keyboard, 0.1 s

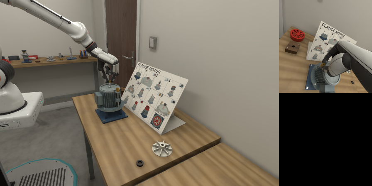R -166 317 888, 1 100 1, 98 -2 18, 0, tips 16 51 176, 26 81 178, 9 63 99, -14 58 89, -30 57 80. Base. Camera 512, 1 41 91, 100 -3 0

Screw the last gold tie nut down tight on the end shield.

-
